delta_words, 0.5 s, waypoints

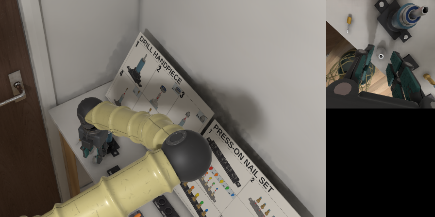R -135 1447 895, 0 100 0, 91 0 -42, 38. Camera 1505, 5 80 60, 100 -7 0

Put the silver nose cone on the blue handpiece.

R down 38
